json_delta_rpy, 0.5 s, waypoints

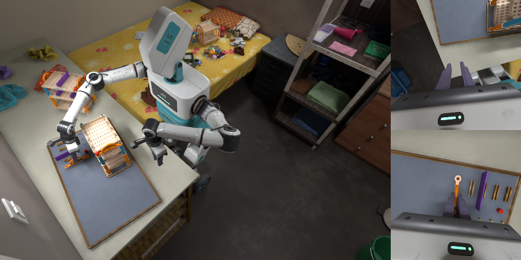R 660 -221 65, 21 -2 -98, -14 -99 0, 9. L 380 220 262, 0 0 -100, -15 -99 0, 27. Base. Camera 650 701 1218, -44 -41 -80, -70 71 3

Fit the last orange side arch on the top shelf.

{"right": {"position": {"x": 18.2, "y": -3.1, "z": 199.8}, "rotation": {"roll": -0.2, "pitch": 0.4, "yaw": 0.0}, "grip": 0.00}, "left": {"position": {"x": 0.0, "y": 0.1, "z": -0.1}}, "base": {"forward": -0.1, "left": 0.0, "turn_left": 0.0}}
